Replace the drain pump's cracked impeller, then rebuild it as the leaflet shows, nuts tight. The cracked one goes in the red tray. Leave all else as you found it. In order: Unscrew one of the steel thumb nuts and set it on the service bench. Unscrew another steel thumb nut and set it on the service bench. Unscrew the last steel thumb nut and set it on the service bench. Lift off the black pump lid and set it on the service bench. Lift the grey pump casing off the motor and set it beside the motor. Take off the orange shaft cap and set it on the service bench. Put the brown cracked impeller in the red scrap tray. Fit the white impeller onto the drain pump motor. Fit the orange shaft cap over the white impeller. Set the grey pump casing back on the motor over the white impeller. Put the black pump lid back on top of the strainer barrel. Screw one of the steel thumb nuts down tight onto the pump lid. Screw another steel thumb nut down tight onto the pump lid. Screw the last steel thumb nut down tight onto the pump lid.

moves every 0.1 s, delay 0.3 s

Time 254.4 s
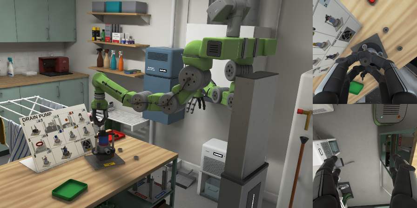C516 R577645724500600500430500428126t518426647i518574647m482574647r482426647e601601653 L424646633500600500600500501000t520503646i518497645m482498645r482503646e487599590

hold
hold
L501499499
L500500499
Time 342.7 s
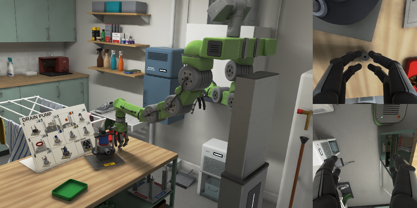C516 R577645724500600500430500428126t518426647i518574647m482574647r482426647e601600653 L452687653500600500433500575014t519515647i518485647m482485646r482515647e503615596

hold
L501501498
hold
hold
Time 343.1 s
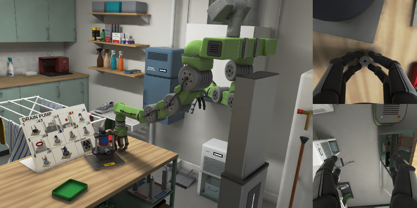C516 R577645724500600500430500428126t518426647i518574647m482574647r482426647e601600653 L452693653500600500433500575014t519515647i518485647m482485646r482515647e502615596

Lt500496500i500503500m500503500r500497500
Lt500494500i500506500m500505500r500495500
Lt500494500r500495500
Lt500494500i500506500m500505500r500495500
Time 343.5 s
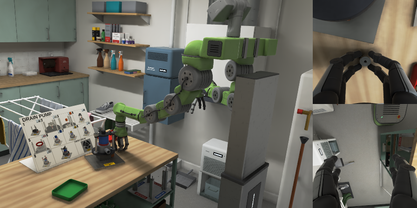C516 R577645724500600500430500428126t518426647i518574647m482574647r482426647e601600653 L452693653500600500433500575013t519514647i518485647m482485646r482515647e502616596

Lt500494500i500506500m500505500r500495500
Li500505500m500505500r500495500
Lt500498499i500502499m500502499r500498499
Lt500493496i500510495m500508496r500491496
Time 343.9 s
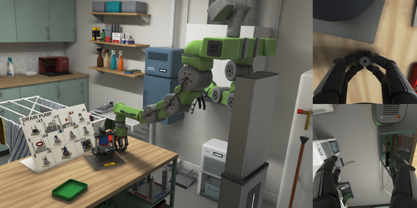C516 R577645724500600500430500428126t518426647i518574647m482574647r482426647e601600653 L452693653500600500433500575000t519507648i518492648m482491647r482509647e502616596

Lt500489495i500515493m500514494r500486494
Lt500486494i500519491m500517492r500482492
L500498499500499500500
L500491499500493500500t499492496i500514493m500510495r500489494
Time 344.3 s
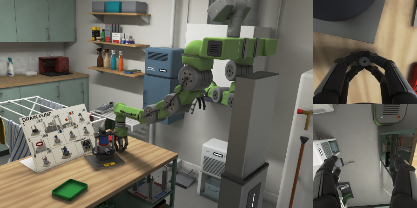C516 R577645724500600500430500428126t518426647i518574647m482574647r482426647e601600653 L452693653500600500433500575000t519503646i518496646m482495645r482505646e502616596

L501483498500485500500t499495497i500510495m500507497r500492496
L501475498500469500500i500511495
L500470498500455500500t498492496i500513494m500510495r500489495
L500468498500449500500t498491496i500514493m500512495r500488494
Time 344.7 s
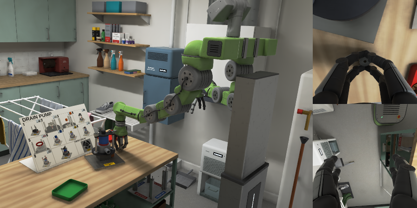C516 R577645724500600500430500428126t518426647i518574647m482574647r482426647e601600653 L452689653500600500422500562000t520502646i518497646m482497645r482503645e503616596

L500468497500448500500m500511495
L500468497500448499500t499493496i500511494m500508496r500491495
L500468496499447499500t499495497i500509496m500505497r500493497
L499468495499447499500t499494497i500511495m500507496r500491496
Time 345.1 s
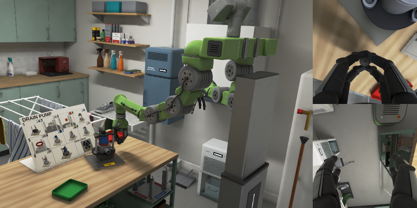C516 R577645724500600500430500428126t518426647i518574647m482574647r482426647e601600653 L452675653499600501400499492000t520502646i518496646m482498645r482503646e504616594

L499468495500447500500t499491495i500515492m500512494r500487493
L499469493500448500500t499491496i500514493m500511495r500487494
L499468491500448499500r500488494
L498469489499447499500
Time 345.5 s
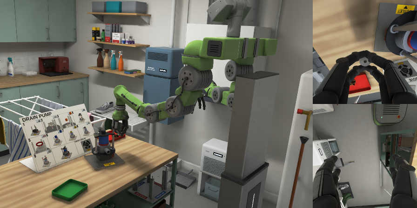C516 R577645724500600500430500428126t518426647i518574647m482574647r482426647e601600653 L451663651499600500428500430000t520503646i518497646m482498645r482503645e503614594

L497471487499447499500t498494497i500510495m500507497r500492496
L496474483500448499500t498495498i500508496m500505498r500494497e497486494
L495478478500448500500m500506497r500493496e499482489
L495486473499448500500t499494497i500510495r500492496e501485486
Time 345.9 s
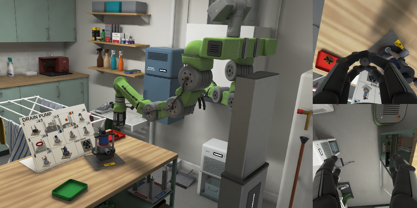C516 R577645724500600500430500428126t518426647i518574647m482574647r482426647e601600653 L450651647500600500498500400000t520502646i518497646m482498645r482503646e501612594

L494493469500447499500t499496497i500508496m500505497r500494497e502490483
L493498468500447499500t499495497i500509496m500506497r500493497e502492482
L493501469500449500500t499492496i500513494m500510495r500488495e502494483
L494504473499453500500t499490495i500516492m500513493r500485493e501502487
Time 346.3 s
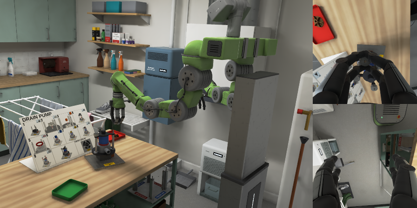C516 R577645724500600500430500428126t518426647i518574647m482574647r482426647e601600653 L448644637500600500570500428000t520503646i518496646m482498645r482504646e502606587

L495505478499460500500t499491496i500514493m500511495r500488494e501507491
L497503487500476500500t498493497i500511494m500508496r500490495
L500500495500491500500t498494497i500511495r500491496
Lt498495497i500510495m500506497r500493496
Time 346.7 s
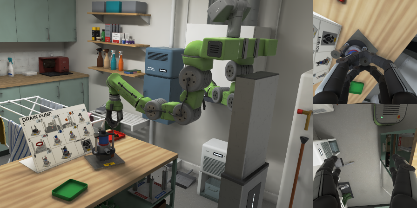C516 R577645724500600500430500428126t518426647i518574647m482574647r482426647e601601653 L444646625500600500600500494000t520502646i518497646m482498645r482503646e503607581

Lt499494497m500507497r500492496
Lt499492496i500512494m500509496r500490495
Lt499491496i500514493m500511495r500488494
Lt499492496i500513494m500509495r500489495
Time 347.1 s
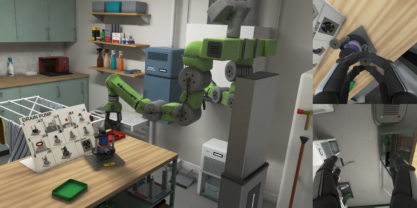C516 R577645724500600500430500428126t518426647i518574647m482574647r482426647e601601653 L444646624500600500600500498000t520503646i518497646m482498645r482504646e503607580

Lt499493497i500511495m500508496r500490496
Lt498494497i500510495m500507497r500491496
L500500499m500507497r500492496
Lt498495498i500508496m500505498r500493497
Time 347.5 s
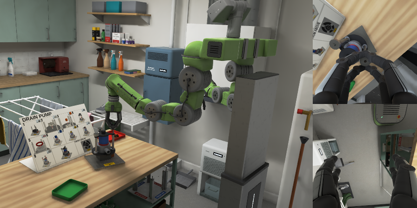C516 R577645724500600500430500428126t518426647i518574647m482574647r482426647e601601653 L444646624500600500600500497000t520503646i518497647m482498645r482504646e503607580

L500502499t499494497i500510495m500507496r500492496
L501504499
L501505498t499495497i500509496m500506497r500493496
L501505498t499493497i500512495m500509496r500490495
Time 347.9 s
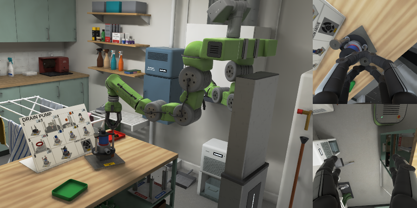C516 R577645724500600500430500428126t518426647i518574647m482574647r482426647e601601653 L444647624500600500600500497000t520503646i518496646m482497645r482503646e503607580

L501506499t499492496i500513493m500510495r500489494
L501507499i500513493
L501507499t498494497i500510495m500507497r500492496
L501506499500504500500t498492496i500513493m500510495r500488494
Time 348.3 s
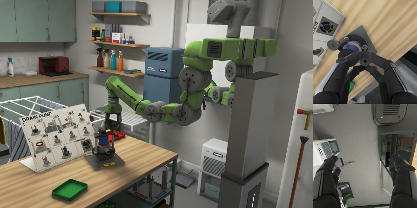C516 R577645724500600500430500428126t518426647i518574647m482574647r482426647e601601653 L444649624500600500600500497000t520503646i518497646m482498645r482503646e504609580

L501504499500523500500t498491496i500514493m500511495
L501501499500544500500t499492496m500510495
L501500499500553500500
L501500499500555500500t499494497i500512494m500508496r500490495
